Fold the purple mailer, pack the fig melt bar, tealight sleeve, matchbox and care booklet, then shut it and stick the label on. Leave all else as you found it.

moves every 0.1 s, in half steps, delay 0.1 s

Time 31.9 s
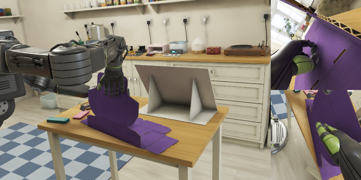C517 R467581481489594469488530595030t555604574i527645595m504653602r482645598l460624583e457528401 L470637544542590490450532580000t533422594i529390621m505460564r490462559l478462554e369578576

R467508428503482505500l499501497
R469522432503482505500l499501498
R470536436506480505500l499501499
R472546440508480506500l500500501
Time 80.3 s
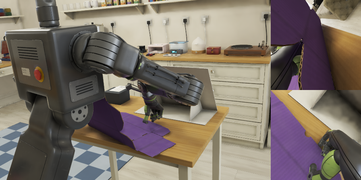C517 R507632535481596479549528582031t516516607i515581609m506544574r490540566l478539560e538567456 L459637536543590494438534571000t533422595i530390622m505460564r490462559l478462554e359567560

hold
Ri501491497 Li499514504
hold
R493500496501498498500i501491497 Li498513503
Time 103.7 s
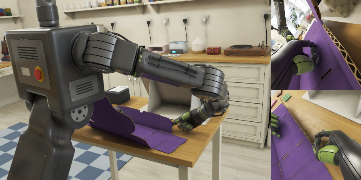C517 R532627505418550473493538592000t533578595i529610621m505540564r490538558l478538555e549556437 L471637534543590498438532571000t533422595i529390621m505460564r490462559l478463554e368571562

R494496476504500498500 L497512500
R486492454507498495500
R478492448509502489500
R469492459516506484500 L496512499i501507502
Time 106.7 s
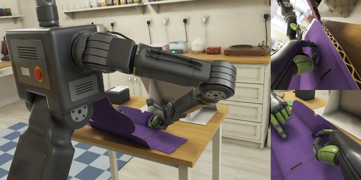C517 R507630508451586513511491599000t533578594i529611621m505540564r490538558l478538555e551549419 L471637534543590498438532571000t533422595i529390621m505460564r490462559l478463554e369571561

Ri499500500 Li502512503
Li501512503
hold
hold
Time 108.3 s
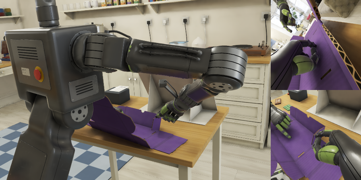C517 R514613488438578506521509597000t533578594i529610621m505540564r490538558l478538555e549536398 L471637534544590498438532571000t533422595i529390621m505460564r490462559l478463554e369571561

R486538405486506507500
R483538408486506507500
R475540411487506510500
R465538424487506510500
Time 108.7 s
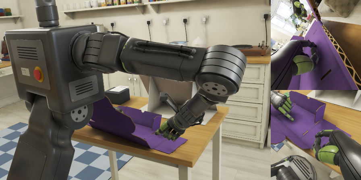C517 R510621467434575502525519595000t533578594i529610621m505540564r490538558l478538555e542534386 L471637534544590498438532571000t533422595i529390622m505460564r490462559l478463554e369571561

R459534440489506507500
R457528467496504505500
R458526494506502502500
R466522516514500502500 Li501512503
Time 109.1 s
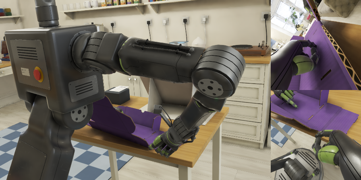C517 R500629457430572502527524593000t533578594i529610621m505540564r490538558l478538555e540535382 L471637534544590498437532571000t533422595i529390621m505460564r490462559l478463554e369571561

R474518525518498500500
R483514530520498498500
R500502534515494497500
R516488537511488499500
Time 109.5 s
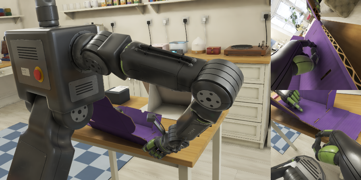C517 R496632462430571510526512596000t533578594i529610621m505540564r490538558l478538555e540542384 L471637534544590498438532571000t533422595i529390621m505460564r490462559l478463554e369571561

R525476545506486500500
R525474547500482500500
R519472552497478503500 Li501511504
R506476555493476505500
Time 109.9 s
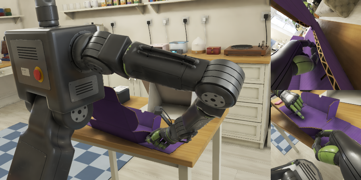C517 R501628472429570504514509599000t533578594i529609622m505540564r490538558l478538555e543543389 L471637534544590498438532571000t533422595i529390621m505460564r490462559l478463554e369571561

R492480556491474508500
R479486553489474507500
R464496540492484506500 Li502511503
R454506527495492506500
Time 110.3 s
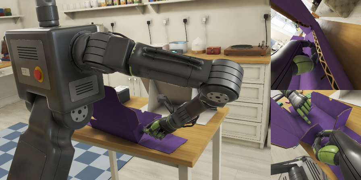C517 R499624482427566486495516599000t533578594i528609622m505540564r490538558l478538555e549546404 L471637534543590498438532571000t533422595i529390622m505460564r490462559l478463554e369571561

R453512513499498504500i501502499
R459512502500500503500
R476506498i501501500
R491502498
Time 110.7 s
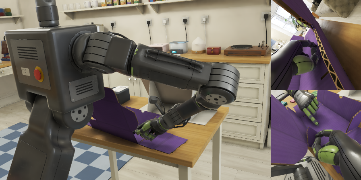C517 R490626485425564483493518598000t533578594i529611621m505540564r490538558l478538555e550549410 L471637534544590498438532571000t533422595i529390621m505460564r490462559l478463554e369571561

hold
Ri500499500
hold
hold
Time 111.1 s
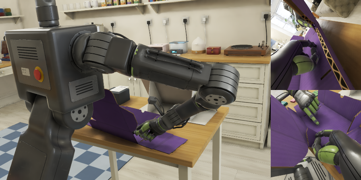C517 R490627485425564484493517598000t533578594i529611621m505540564r490538558l478538555e550550411 L471637534544590498438532571000t533422595i529390621m505460564r490462559l478463554e369571561

Ri500499501 Li501512503
Ri500498501
hold
hold
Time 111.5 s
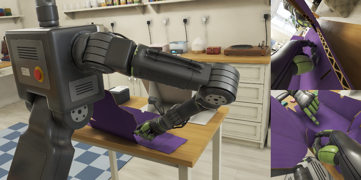C517 R490627485425564484493517598000t533578594i529611621m505540564r490538558l478538555e550550411 L471637534543590498438532571000t533422595i529390621m505460564r490462559l478463554e369571561

hold
R503494497i499499501
R514478493
R523464488500500497500
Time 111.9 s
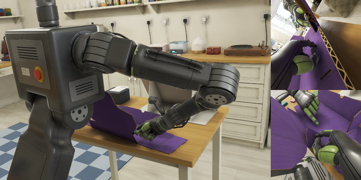C517 R490626484425564484493518598000t533578594i529610622m505540564r490538558l478538555e550550410 L471637534543590498438532571000t533422595i529390621m505460564r490462559l478463554e369571561

R525456479501500496500i500500499e500464469 Li501512504
R522456471501500496500i500500499e497462461
R518456466503502497500e490464450
R511456462503504497500
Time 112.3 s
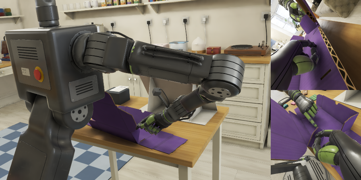C517 R496617480427566485495517598000t533578594i528610621m505540564r490538558l478538555e549542403 L471637534544590498438532571000t533422595i529390621m505460564r490462559l478463554e369571561

R498454462505508497500
R490458465505508497500
R491476479503506500500
R495492493
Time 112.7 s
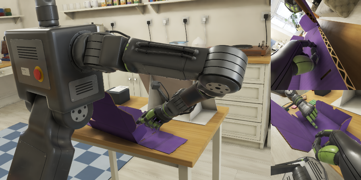C517 R496608472428568491500513599000t533578594i528610621m505540564r490538558l478538555e545535390 L471637534544590498438532571000t533422595i529390621m505460564r490462559l478463554e369571561

hold
hold
hold
hold
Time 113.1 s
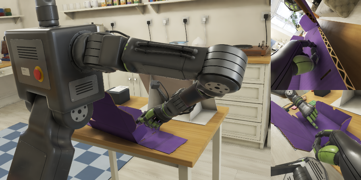C517 R495608472427568491501514599000t533578594i528610621m505540564r490538558l478538555e544535389 L471637534544590498438532571000t533422595i529390621m505460564r490462559l478463554e369571561

hold
Rt500496506i499500501m500500501
Rt498478520i495499502m501500503r500500501
Rt491445531i490497502m501501505r500500502l500500501
Rt487430524i491496502m501503508r500501505l501501503
Rt487436509i492496501m500502507
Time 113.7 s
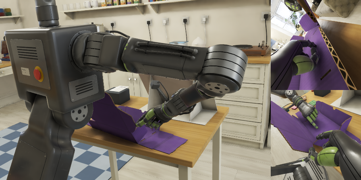C517 R495608472427568491501514599016t528543622i521608623m506541568r490538560l478538555e544535389 L471637534544590498438532571000t533422595i529390621m505460564r490462559l478463554e369571561

Rt490458497m500502505l501500502
Ri498499500r500500502l500500501
Rr500501502l500500501
hold
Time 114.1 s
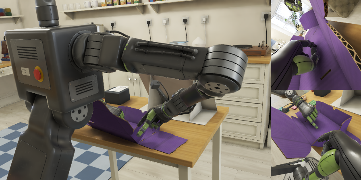C517 R495608472427568491501514599070t516490623i515605624m506543574r490539564l478538558e544535389 L471637534544590498438532571000t533422595i529390621m505460564r490462559l478463554e369571561

Rl501501501
R503500503503498497500t500502501i500498501r500501501
R513506506505492491500
R522512508509486486500t500504501i500496501 Li502512503
R526512509513484485500i500497501
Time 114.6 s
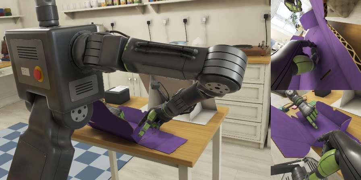C517 R497608473429570491498512599069t515489623i515604624m506543574r490540566l479539559e545535389 L471637534544590498438532571000t533422595i529390621m505460564r490462559l478463554e369571561

R526514509514482483500t500504501i500496501
R525514511513482482500t500506501i500494501
R527514512513482482500t500502500i500498500
R528514510513482482500t500508501i500493501
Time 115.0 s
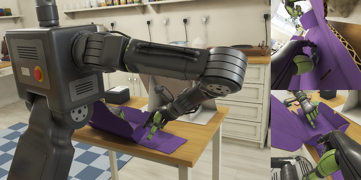C517 R503612475440579489486503599061t516494625i515598626m506543574r490540566l479539559e546536392 L471637534543590498438532571000t533422595i529390621m505460564r490462559l478463554e369571561

R526514509514484483500t499500500i499500500
R526514509514484483500t500503500i500497500
R526514509511482483500t500514501i500486501m500500498r500500498l500500498
R526514509511482483500t500502499i500498499m500500501r499500500l500500501 Li501513504
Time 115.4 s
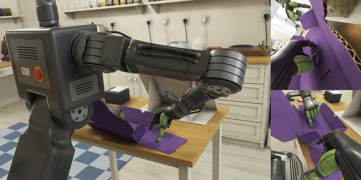C517 R510616477452587491473496596056t515498625i515595626m506543574r490540566l479539559e547538395 L471637534543590498438532571000t533422595i529390621m505460564r490462559l478463554e369571561

R526514509514484483500t500500499i500500499m500500501r500500501l500500501
R526516509514484483500t500498498i500502496r500500501
R525516508513482482500t500503495i500497494
R526514509513482482500t500506494i500496495
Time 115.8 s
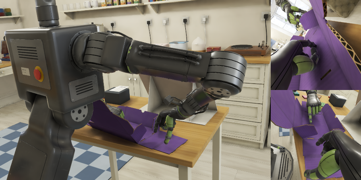C517 R516620479464593494460490591048t515503624i515590625m506543574r490540566l479539560e548539397 L471637534544590498438532571000t533422595i529390621m505460564r490462559l478463554e369571561

R526514509513482482500t500510500i500491501m500500498r500500499l500500499e505500512
R528516508513482482500t500500499i500497495m500500499r500499500l501500500
R526516509514484483500t500502493i500498492m500500501r500500501l501500500
R525516508514484483500t500501490i500501492m500500501r500500501l500500501
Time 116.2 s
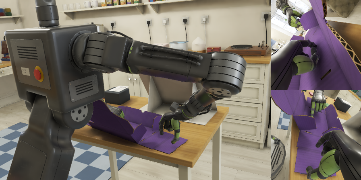C517 R523624481477597499446488584036t516511622i515581621m506543573r490540566l479539559e549540400 L471637534544590498438532571000t533422595i529390621m505460564r490462559l478463554e369571561

R526514506513484482500t499502492i500498493
R526514506511484483500t500503493i501496494
R520512507510486488500t500503499i500496499r500500499l500500499
R510506503506492492500t500500499i500500499
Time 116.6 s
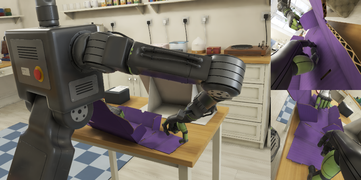C517 R529627483489599507435488575033t515513611i516579610m506543574r490540567l479539560e549542401 L471637534544590498438532571000t533422595i529390621m505460564r490462559l478463554e369571561

Rt500503501i500497499
Rt500509498i501491496m500500497r500500498l500500498
Rt501515497i502486495r500500497l501500497
Rt501498497i500504500m500500501r500500501l500500501
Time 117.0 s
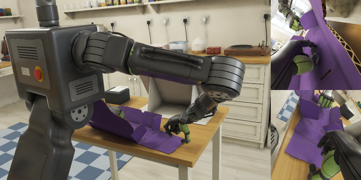C517 R531628484492599509432488572026t515517610i516574608m506543574r490540565l478539559e549543401 L471637534544590498438532571000t533422595i529390621m505460564r490462559l478463554e369571561

hold
R499496502t500492499r500500502l500500502
hold
R497498500
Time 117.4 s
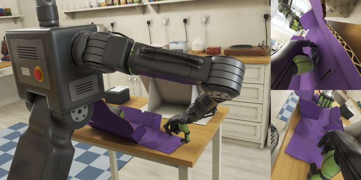C517 R531628484492599509432488572028t516517607i516578608m506543574r490540566l478539559e549543401 L471637534544590498438532571000t533422595i529390621m505460564r490462559l478463554e369571561

hold
hold
R498518499
R497538497
R498540499500502500500
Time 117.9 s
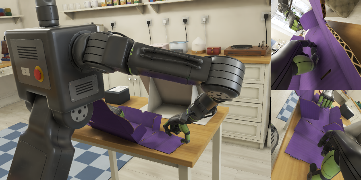C517 R531630484492599509432488572029t516516607i516578608m506543574r490540566l478539559e549543402 L471637534544590498438532571000t533422595i529390621m505460564r490462559l478463554e369571561

R500530500
R500516500
hold
R498508499
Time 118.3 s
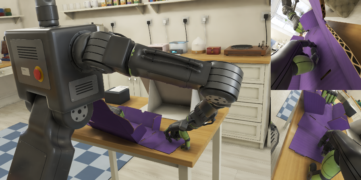C517 R531636483492599509433488573029t516517607i516578608m506543574r490540566l478539559e548547403 L471637534544590498438532571000t533422595i529390621m505460564r490462559l478463554e369571561

Rt500499501
Li501512503
R498506499t500498501
R498502499t499498501
R496498502 Li502512504
R489498507
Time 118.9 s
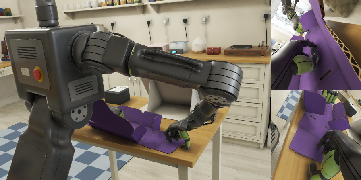C517 R531635483493599509432489573029t516517607i516578608m506543574r490540566l478539559e549546403 L471637534544590498437532571000t533422595i528390621m505460564r490462559l478463554e369571561

R485498511
R483498514t500499500
R484498513e506498515
R489498507
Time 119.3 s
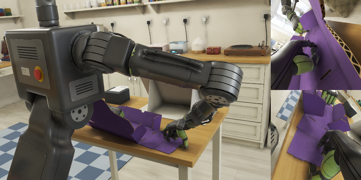C517 R528635485492599509433488573031t515515607i516578608m506543574r490540566l478539559e549547405 L471637534544590498438532571000t533422595i529390621m505460564r490462559l478463554e369571561

R492500504t500501500
Rt500502499
R493498502t501503499 Li501512503
R495494503t501503499
R493490505t501504499
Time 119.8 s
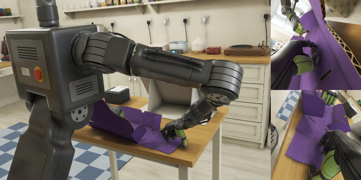C517 R528635486492599509433488573032t515514608i516578608m506543574r490540566l478539559e549546406 L471637534544590498438532571000t533422595i529391622m505460564r490462559l478463554e369571561

R492486504
R492486504t500504498
Li501511503
Rt501505498
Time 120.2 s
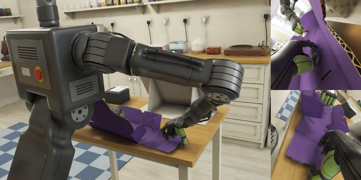C517 R528633486492599509432488573031t516514608i516578608m506543574r490540566l478539559e549545405 L471636534544590497438532571000t533422595i529391622m505460564r490462559l478463554e369571561

Rt501504498 Li502510503
R492496504t501504497
R491490505t501504497 Li502509503
R485470508
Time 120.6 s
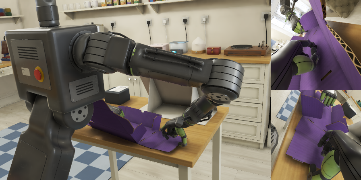C517 R528633486492599509432488573030t516515607i516578608m506543574r490540566l478539559e549545405 L471636534544590497438532571000t533422595i529391622m505460564r490462559l478463554e369571561

R478454513 L493512502i501509503
R472448521t500503498
R468452523 Li501508502
R463458526 Li501507502
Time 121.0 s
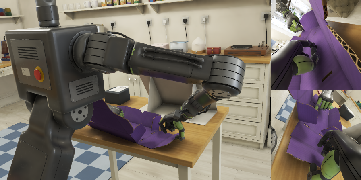C517 R526625488493599509433488573029t516517606i516578608m506543574r490540566l478539559e550542404 L471636534544590497438532571000t533422595i529392622m505460564r490462559l478463554e368571561

R469470521 L496514502
R498496499t501500499 Li501506502
R528518476t500498501
R538532464t500497501
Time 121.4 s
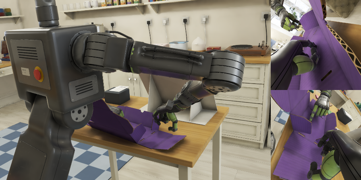C517 R522620492492599509432488573026t516520605i516578608m506543575r490540566l478539559e551540405 L471637535544590497438532571000t533422595i529391622m505460564r490462559l478463554e368571561

R533542467
R521552481t500498501e499516507
R504552498 Li501507502
R483530517
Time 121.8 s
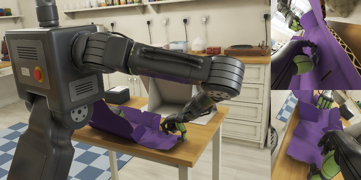C517 R528629485492599509433488573029t516517607i516578608m506543575r490540566l478539559e549543403 L471636534543590498438532571000t533422595i529391622m505460564r490462559l478463554e368571562

R469500524
R474464522503500503500 Li501507502
R480438515506500505500
R477426518506500505500 Li501507503
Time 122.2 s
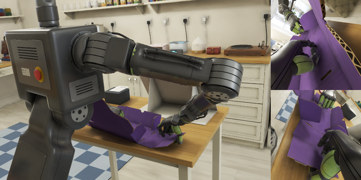C517 R524630489491599510433487573030t516516607i516578608m506543575r490540566l478539559e550545406 L471637534543590498438532571000t533422595i529390621m505460564r490462559l478463554e368571562

R471428522t500500499
R463432529e508476512
R458438535e512472526
R452444541502500501500
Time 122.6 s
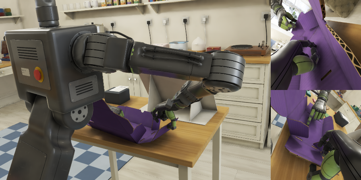C517 R518615494489599512433483572030t516516607i516578608m506543575r490540566l478539559e551540406 L471637534543590498438532571000t533422595i529390622m505460564r490462559l478463554e368571562

R448454543t499500500
R443464546
R443474549499500502500
R446484546 Li502506502
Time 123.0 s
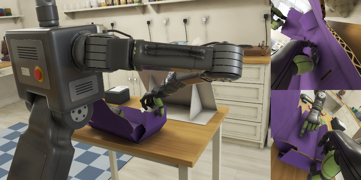C517 R507605504489599513433483572030t516516607i516578608m506543575r490540566l478539559e554536416 L471637534543590498438532571000t533422595i529390622m505460564r490462559l478463554e368571562

R463492532t500501499
R501498496e501492498
R538504464
R558514447
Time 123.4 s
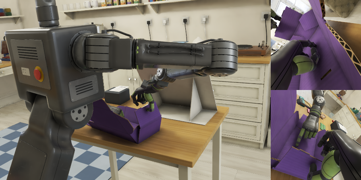C517 R501603510489599512433483572029t516516607i516578608m506543575r490540566l478539559e555535424 L471637535543590498438532571000t533422595i529389621m505460564r490462559l478463554e368571562

R562518442
R562500442 Li501507502
R560480444 Li501507502
R563468443t501499500
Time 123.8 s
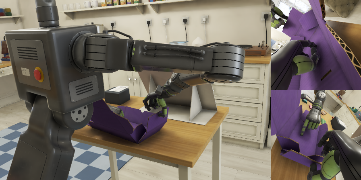C517 R513605499488598513433483572029t516517607i516578608m506543575r490540566l478539559e552536408 L471637535543590498438532571000t533422595i529390621m505460564r490462559l478463554e368571562

R562464442
R555468450
R543476461t500499500
R522486480
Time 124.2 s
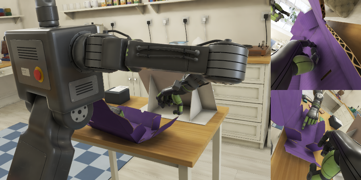C517 R527598487488598513433482572029t516516607i516578608m506543575r490540566l478539559e547533394 L471637534543590498438532571000t533422595i529390621m505460564r490462559l478463554e368571562

hold
hold
hold
R498500499501500498500
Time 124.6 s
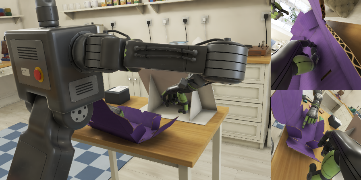C517 R530597484488598512433483572030t516516607i516578608m506543575r490540566l478539559e546532392 L471637534543590498438532571000t533422595i529390621m505460564r490462559l478463554e368571562

hold
Rt507504502i499505502m500500502 Li502508502
Rt532520503i500522507m499503521r500498508l500499503
Rt548540495i503542504m497538548r497516541l499503522
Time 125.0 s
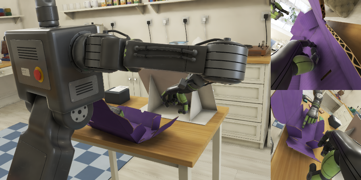C517 R529597484488598513433483572030t518516607i516579608m506543575r490540566l478539559e546532392 L471637534543590498438532571000t533422595i529390621m505460564r490462559l478463554e368571562

Rt544557479i509553489m498592536r493563552l490530543
Rt517562468i508540483m499599506r493596526l483568532 Li501509503
Rt491551470i507518488m501565482r496582494l483578501
Rt489528480i504506495l487552483
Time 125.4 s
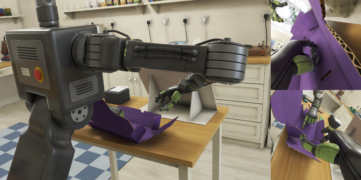C517 R529597484488598513433483572042t573574592i523636604m503626622r484598621l471569604e546532392 L471637534543590498438532571000t533422595i529390621m505460564r490462559l478463554e369571562

Rt493509494i503499501m500501499r500510492
Rt495496507i502491508m500471516r501486508l498500499
Rt490488516i502481515m500415509r504436514l505468517 Li501509504
Rt481482518i502477516m501399466r506404481l515428505 Li501510504
